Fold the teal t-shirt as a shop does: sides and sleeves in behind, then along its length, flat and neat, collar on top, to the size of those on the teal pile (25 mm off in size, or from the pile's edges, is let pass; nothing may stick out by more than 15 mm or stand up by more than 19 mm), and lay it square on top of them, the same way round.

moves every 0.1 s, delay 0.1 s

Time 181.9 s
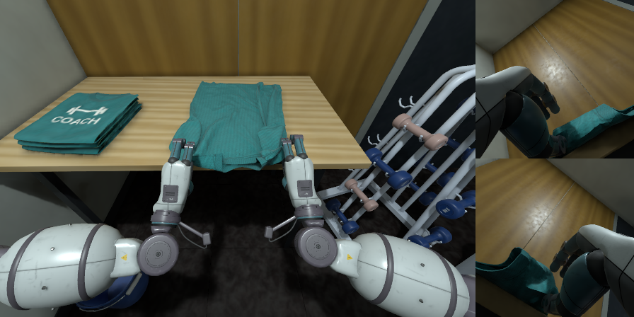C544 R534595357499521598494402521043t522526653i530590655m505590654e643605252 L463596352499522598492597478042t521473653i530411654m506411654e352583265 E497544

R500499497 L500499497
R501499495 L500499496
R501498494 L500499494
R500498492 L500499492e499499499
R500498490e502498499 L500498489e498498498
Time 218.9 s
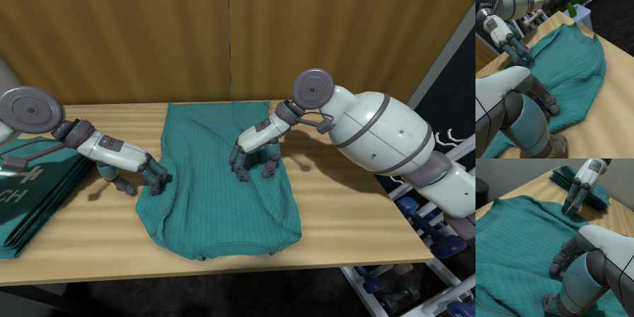C544 R510599341500600491400500494037t522529653i530586655m506587654e624587297 L435602328500600501400500491038t521472653i530413655m506413654e334549246 E497544

L500501500
R500501500t500500501
hold
hold
hold
Rt500503500i500499500m500499500
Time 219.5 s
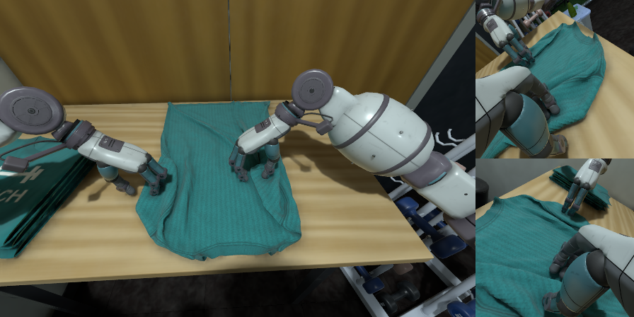C544 R510600341500600491400500494037t522529654i530586655m506587654e624587296 L435602328500600501400500491038t521472653i530413655m506413654e334549246 E497544

Rt500507499i500495500m500495500 L500501500
hold
Rt500506500i500495500m500495500 L500501500
Ri500495500m500495500
Rt500503500i500495500m500495500
Rt500505500i500495500m500495500
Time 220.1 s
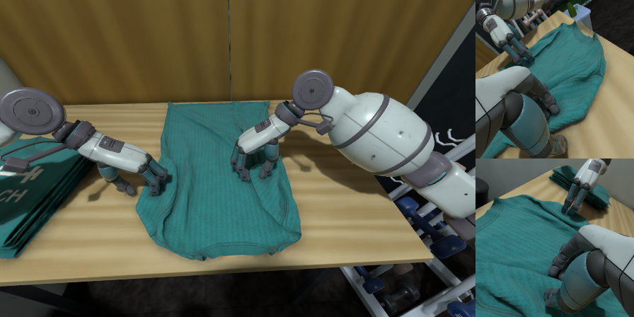C544 R510600341500600491400500494021t522537654i530579655m506579654e624587296 L435603328500600501400500491038t521472653i530413655m506413654e334549246 E497544

Rt500505500i500495500m500495500
Rt500505500i500495500m500495500
Rt500505500i500494500m500495500
Rt499505500i500494500m500495500
Rt499506500i500494500m500495500
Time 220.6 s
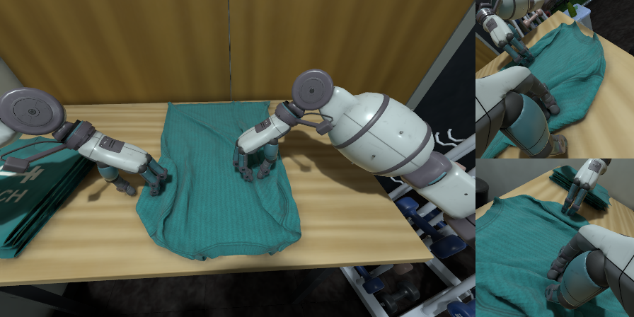C544 R510600341500600491400500494006t522544654i530570655m506572655e624587296 L435603328500600501400500491038t521472653i530413655m506413654e334549246 E497544

Rt500506500i500494500m500495500
Rt500506500i500494500m500495500
Rt500507499i500493499m500494500
Rt500508499m500494500
Rt501510497i499491497m500498498
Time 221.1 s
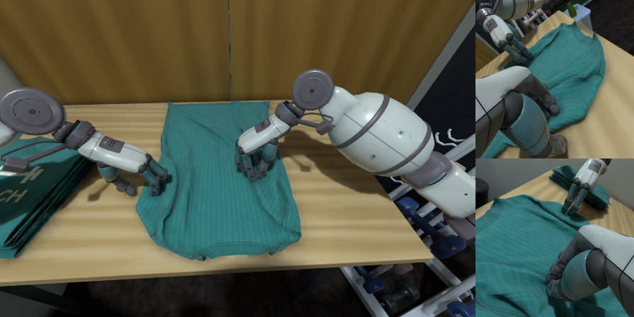C544 R510600341500600491400500494000t521548655i530566656m506565655e624587296 L435603328500600501400500491038t521472653i530413655m506413654e334549246 E497544

Rt502518494i499487495m500496497 Li500499500
Rt503524491i498483493m501493496
hold
R500501500 L500501500
Li500501500
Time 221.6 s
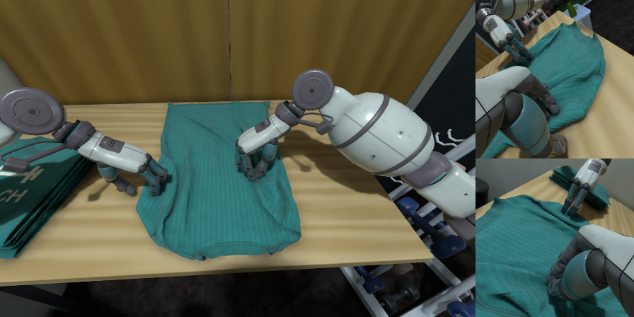C544 R510600341500600491400500494000t520549654i528565655m506564655e624587296 L435603328500600501400500491039t521472653i530412655m506413654e334549246 E497544

L500502500
hold
hold
L500501500
hold
hold
Lm500499501
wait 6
Lm500499500
Li500499500
hold
hold
hold
L500502500500500499500m500499500
L500503500501500498500
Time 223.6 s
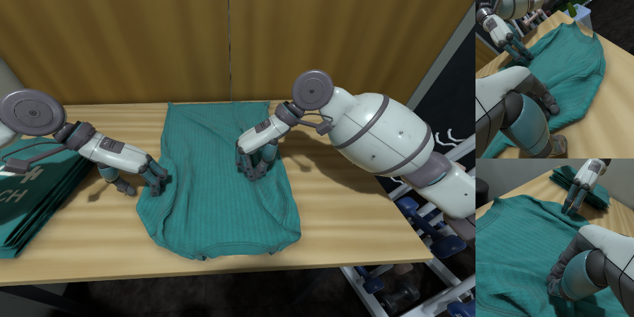C544 R510600341500600491400500494000t520549654i528565655m506564655e624587296 L435603328500600501400501491038t521472653i530412654m506413654e334549246 E497544

Li500500501
L500502500500500499500m500498501
L500502501
hold
Li500499500
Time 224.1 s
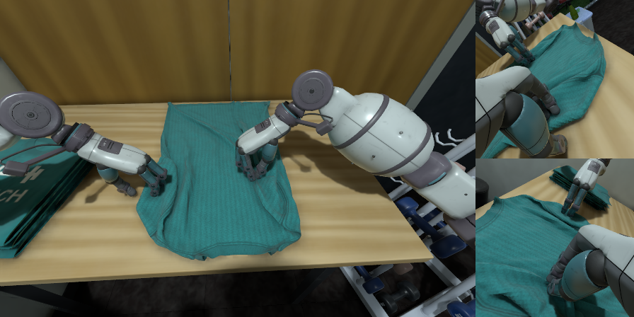C544 R510600341500600491400500494000t520549654i528565655m506564655e624587296 L435603328503600502400504491038t521472653i530413655m506412655e333549245 E497544

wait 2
Lt500497500i500505500m500503500
Lt500496500i500506500m500505500
Lt500496500i500506500m500505500
Lt500496500i500507499m500505500
Lt500497500i500507499m500505500
Lt500497500i500506500m500505500
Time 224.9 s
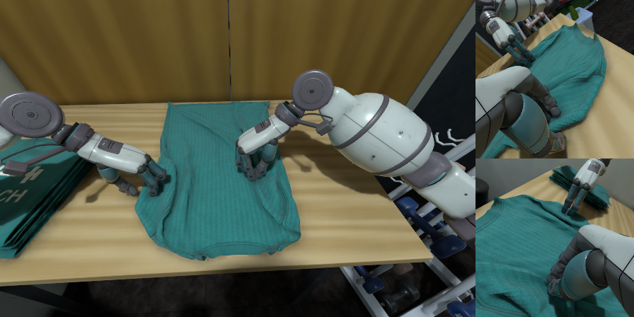C544 R510600341500600491400500494000t520550654i528565655m506564655e624587296 L435603328503600502400504491026t522466653i530420655m506419654e333549245 E497544

Lt500497500i500505500m500505500
Lt500496500i500505500m500505500
L499503500t500496500i500506500m500505500
Lt500496500i500506500m500505500
Lt499496500i500506499m500505500
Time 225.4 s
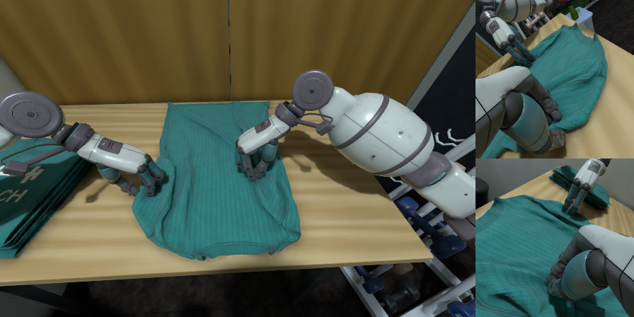C544 R510600341500600491400500494000t520550654i528565655m506564655e624587296 L435603328503600502400504491014t522461653i530427655m506426654e333549245 E497544

Lt499496500i500507499m500505500
Lt500496500i500506500m500505500
Lt500495500i500505500m500505500
Lt500495500i500506499m500505500
Lt500495500m500505500
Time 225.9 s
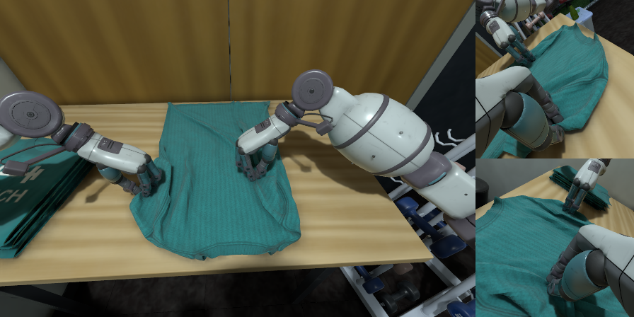C544 R510600341500600491400500494000t520550654i528565655m506564655e624587297 L435603328503600502400503491001t521456653i530435655m506434655e333549245 E497544

Lt500493500i500502500m500505500
Lt500495499i500504499m500501500
L500503500t501487496i499510497m500504498
L500502500t501480493i499514495m501506497
Lt502477492i499516494m501507497
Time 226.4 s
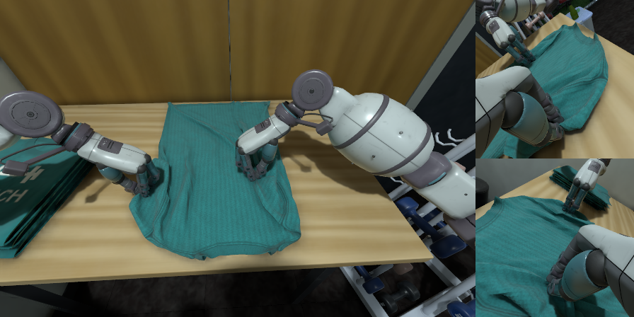C544 R510600341500600491400500494000t520549654i528565655m506564655e624587296 L435603328503600502400503491000t521455654i530436655m506439654e333549245 E497544

L499503500
hold
hold
hold
hold
L500503500
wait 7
L500502500
hold
L500503500
hold
hold
hold
hold
hold
R501498500501500500500 L499501500
R502495500 L499500500500500501500
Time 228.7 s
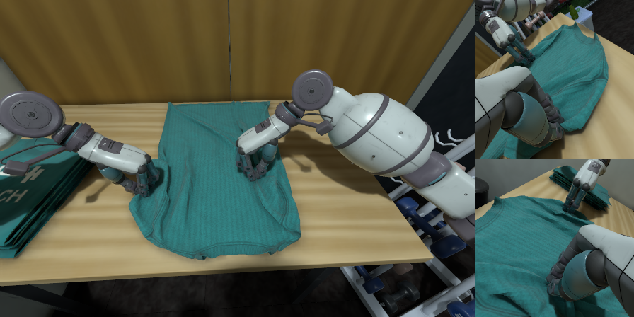C544 R510600341500600491400500494000t520550654i528565655m506564655e624587296 L435603328503600502400503491000t522455654i530437655m506440654e333549245 E497544

R502493500501500500500 L499498499
R502491499501500500500 L499495499
R503490499501500500500 L499494500501500501500
R503490499501500500500 L499493500
R502491498501500500500 L499494499500500501500
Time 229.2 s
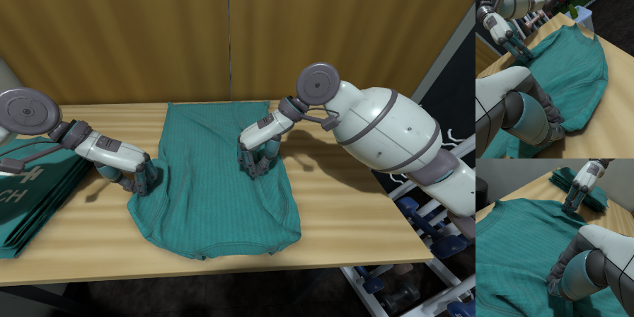C544 R512595341500600493400500494000t520550654i528565655m506564655e625585297 L435601328501600503400502491000t522455654i530437655m506440654e333548244 E497544

R502491499501500500500 L499494499500500501500
R502492500501501500500 L499495500
R502494500 L499496500500500501500
R501497500501500500500 L500498500
hold
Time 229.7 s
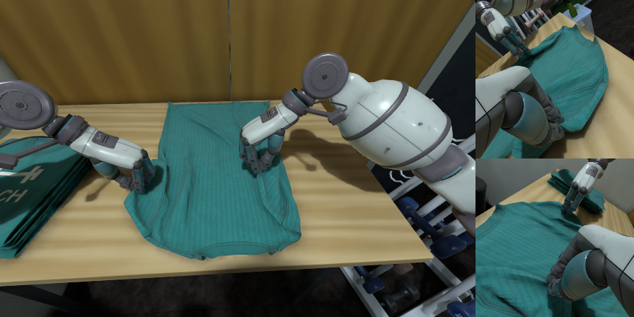C544 R513591341500600495400500495000t520550654i528565655m506564655e626583297 L434599328500600503400500491000t522455654i530437655m506440654e333548244 E497544

R500500500
hold
hold
R503494499
R505489497501500500500 L499500499501501500500
R507485497502501500500
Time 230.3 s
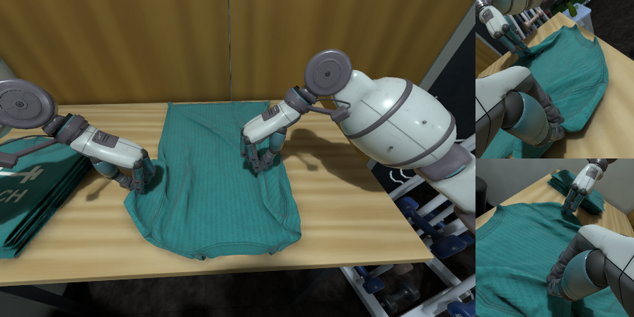C544 R514589340500600496400500495000t520550654i528565655m506564655e627582296 L434598328500600504400500492000t522455654i530437655m506440654e333548244 E497544

R508484496 L499499498501500500500
R510482496502501500500 L499499498
R512481496 L498500498501500500500
R514481495502501500500 L498500498502500500500
R515481495503501500500 L498499498502500500500
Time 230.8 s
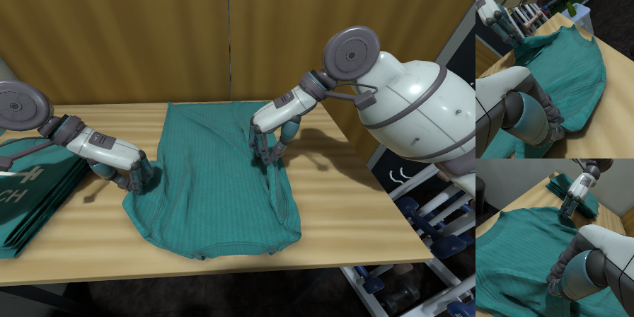C544 R520579338500600500400500497000t520550654i528565655m506564655e632577294 L433598327500600506400500492000t522455654i530437655m506440654e332547242 E497544

R517483494503501500500 L499499497
R519487494502501500500 L498500498501500500500
R521492495503501500500 L498501498502500500500
R523496495503501500500 L498501498502500500500
R526499495504501500500e524491475 L498500497502500500500
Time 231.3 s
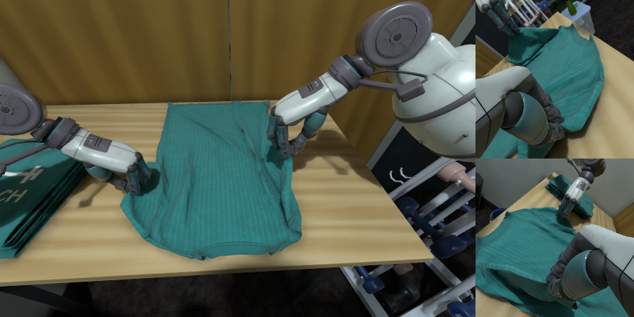C544 R531573335500600506400500499000t520550654i528565655m506564655e641573287 L432598326500600509400501492000t522455654i530437655m506440654e331546239 E497544

R528501495504501500500 L499500497502500500500
R531501495505502500500 L499500497502500501500
R533502496505502500500 L498500498502500501500
R533504496505501500500 L498500498502500500500
R532504496504501500500 L497500498
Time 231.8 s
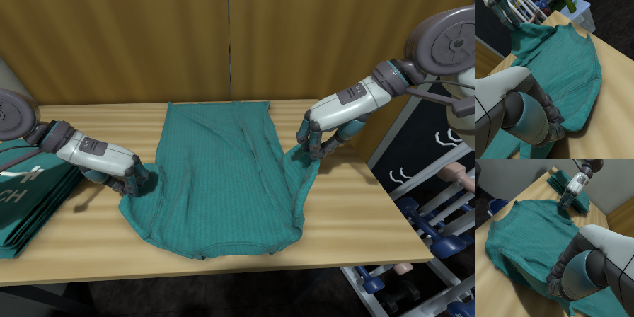C544 R547573333499599516400499501000t520550654i528565655m506564655e655567268 L431598325499599513400500492000t522455654i530437655m506440654e330546236 E497544

R530504497504502500500 L497500498502500500500
R528505498504502500500 L498500498
R526508497504501500500 L498500497502500500500
R524511498503501501500 L497500498502500500500
R522513498503502501500 L497501498
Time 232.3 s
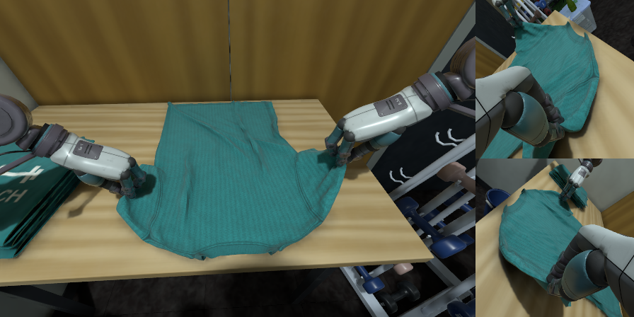C544 R562577332499597523400498504000t520550654i528565656m506564655e666557248 L430598323499599516400501492000t522455654i530437655m506440654e329545232 E497544

R521515498503502500500 L498501498501500500500
R519518499503501500500 L498501498502500500500
R518518499502501500500 L498500498
R516518499502501500500 L498500498501500501500
R515518499502501501500 L497501498501500501500
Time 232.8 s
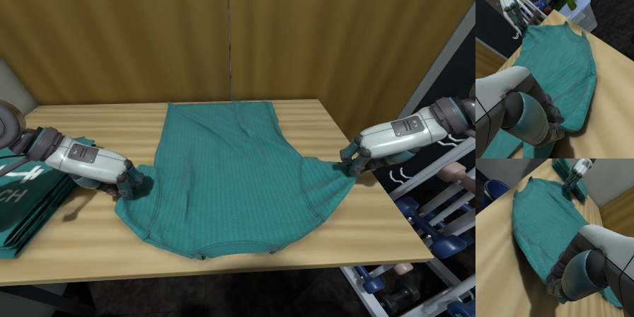C544 R573586332499596527400498507000t520550654i528565656m506564655e671542234 L429598323499598519400500492000t522455654i530437655m506440654e329544230 E497544

R513517499502501501500 L497501498501500500500
R511515500502501500500 L498500499501500500500
R508513500 L499500499501500500500
R507511500501500500500 L499501500501500500500
R504507500501500500500
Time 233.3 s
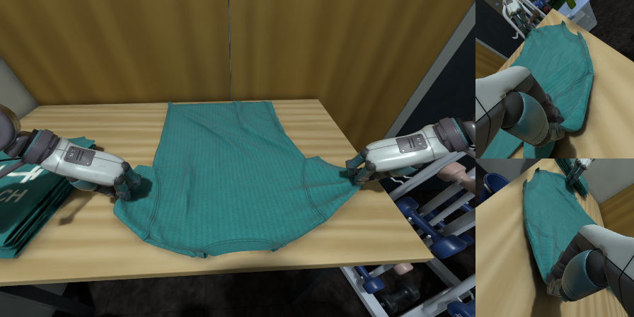C544 R578594332499595530400496508000t520550654i528565656m506564655e672532228 L428598322499598521400500492000t522455654i530437655m506440654e329543227 E497544

hold
hold
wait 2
R501500500 L499500499
R501501500
R502502501 L498500498
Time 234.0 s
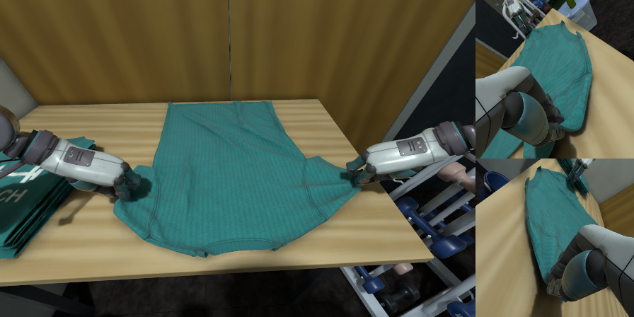C544 R579595332499595531400496508000t520550654i528565656m506564655e672531228 L427599322499598521400500492000t522455654i530437655m506440654e328543227 E497544

R503503501 L497501498
R503503501500500501500 L497501498
R503503501 L497501498
R503503502 L498501498
R503503502 L498501498
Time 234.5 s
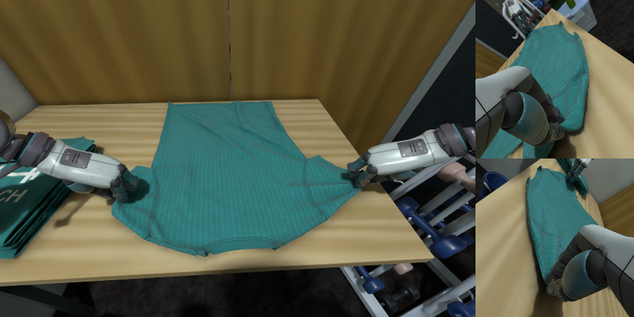C544 R580596333498595531400496508000t520550654i528565656m506564655e672531227 L426599321499598521400500492000t522455654i530437655m506440654e328542225 E497544

R503502501 L498501499
R502501500 L498500499
R501501500
hold
hold
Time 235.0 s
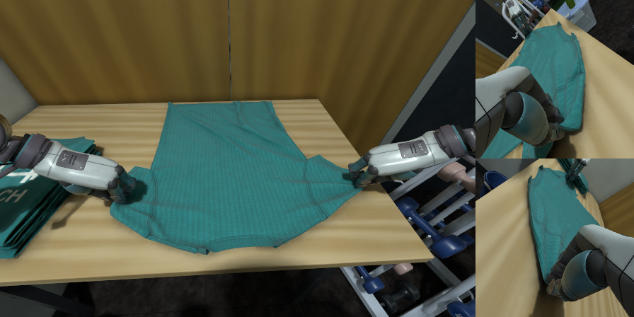C544 R581597333498595531400496508000t520550654i528565656m506564655e672531227 L425599320499598521400501492000t522455654i530437655m506440654e328542224 E497544

hold
R498501500t503518493i501487495m500497497
R497502500t502501498i502503500m499510500
R497503500t501481499i501520500m500521501
R498502500t501474500i500526500m500525501
Rt500476500i500522499m500518500
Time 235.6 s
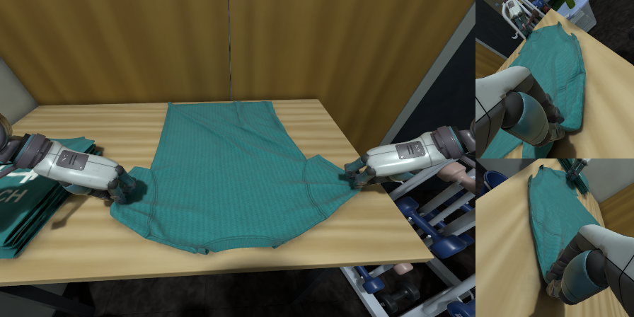C544 R580598333498595531400496508017t521540653i530577656m506579655e672532228 L425599320499598521400500492000t522455654i530437655m506440654e328542224 E497544

Rm500510500
R500499500t500496500m500504500
R500498500
R500497500
R501496500
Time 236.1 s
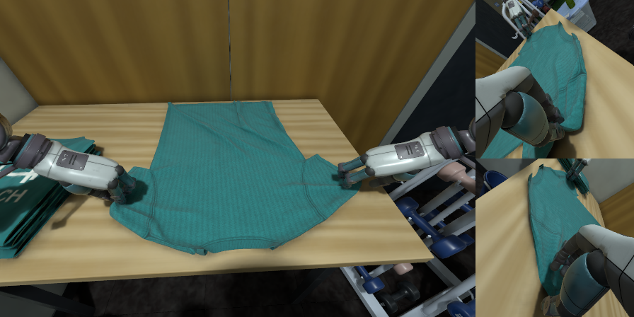C544 R580598333498595531400496508050t521523653i530593655m506593655e672532228 L425599320499598521400500492000t522455654i530437655m506440654e328542224 E497544

R502495500
R502495500
R502493500
R502491500
R501488501
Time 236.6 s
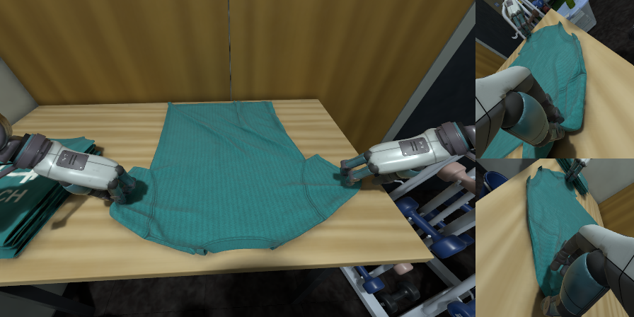C544 R580595333498595531400496508050t521523654i530593655m506593655e672530227 L425599320499598521400500492000t522455654i530437655m506440654e328542224 E497544

R499485503
R493478508497502500500
R486473514494504500500
R482473517492504501500e490562542
R481476519492504501500
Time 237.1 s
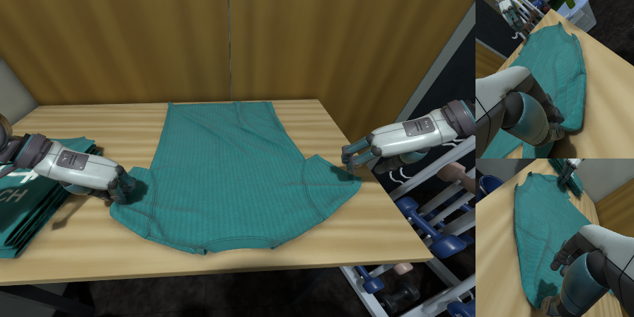C544 R577583337499597525401496512050t521523654i530593655m506593655e670548238 L425599320499598521400500492000t522455654i530437655m506440654e328542224 E497544

R479481518494504500500
R478487518496504499500
R478489518497504500500
R477490519497503500500 L500500500500500499500
R476491519498503500500
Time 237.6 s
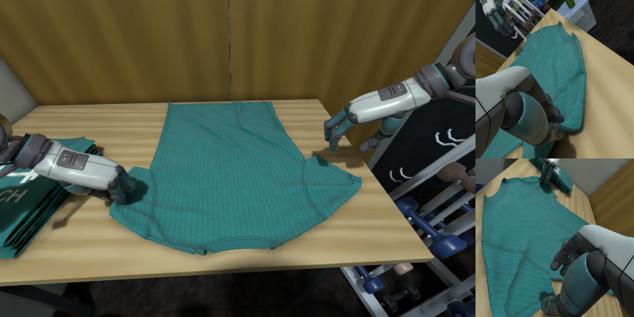C544 R565575346499599515402496519050t521523654i530593655m506593655e659565261 L425599320499598521400500492000t522455654i530437655m506440654e328542224 E497544

R475492520498504500500
R474493520498504500500
R474493521498503500500
R473494522498503501500
R472495522499503501500
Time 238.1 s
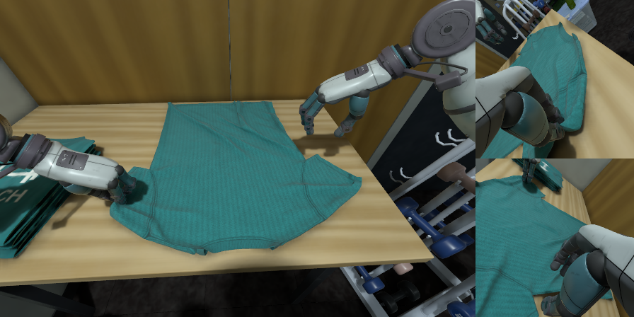C544 R552571357500599510403497525050t521523654i530593655m506593655e646571281 L425599320499598521400501492000t522455654i530437655m506440654e328542224 E497544

R471496522499504500500
R470496523498504500500e476498530
R469497524498503500500e474498530
R471498523499503500500
R482500514
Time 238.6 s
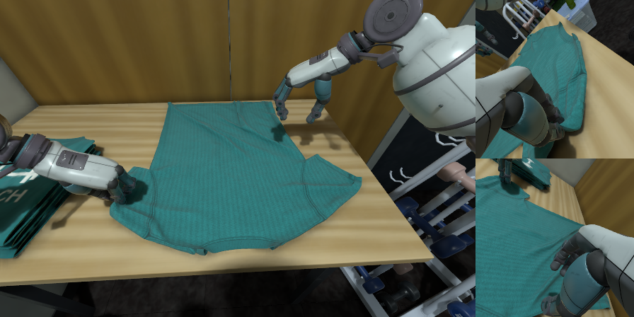C544 R535569369500600506405498531050t521523654i530593655m506593655e631571298 L425599320499598521400501492000t522455654i530437655m506440654e328542224 E497544

R494500504500501501500
hold
hold
hold
hold
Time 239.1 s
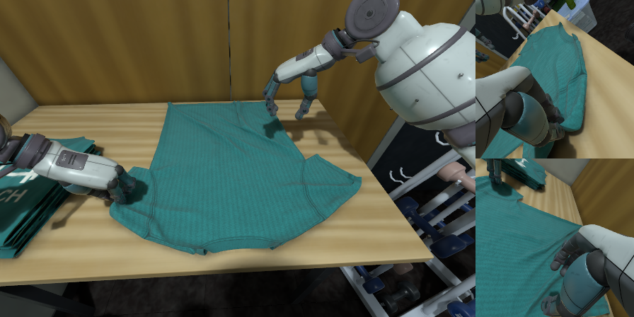C544 R532568372499600505406498533050t521523654i530593655m506593655e630571299 L425599320499598521400501492000t522455654i530437655m506440654e328542224 E497544

L500501499
L501500497 B502500500
L501500494 B506500500
L500500492 B509500500
R500501502 L500501491 B511500500
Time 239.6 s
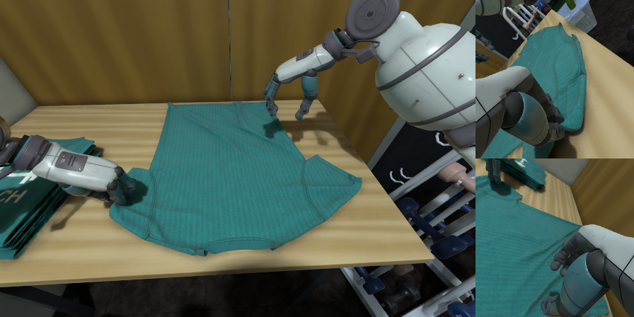C544 R532568372499600506406498533050t521523654i530593655m506593655e630571300 L426599318499598521400501492000t522455654i530437655m506440654e328541223 E497544

L500501489 B512500500
L501500487 B513500500
L501500486 B514500501
L501500486 B515500501
L501500487 B514500500
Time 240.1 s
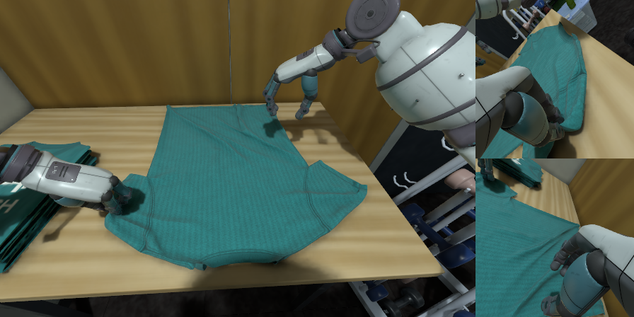C544 R532568372499600506406498533050t521523654i530593655m506593655e630571300 L426599311499598521400501492000t522455654i530437655m506440654e327539217 E497544

L501500489 B513500500
L501500489 B511500500
L500500491 B509500500
L500500494 B506500500
L500500496 B503500500
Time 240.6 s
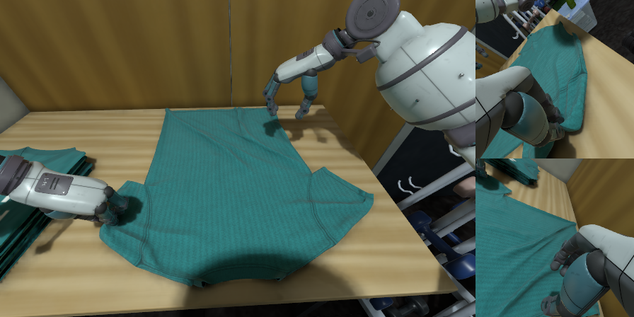C544 R532568372499600505406498533050t521523654i530593655m506593655e630571299 L426599306499598521400501492000t522455654i530437655m506440654e327537211 E497544

hold
hold
hold
hold
hold
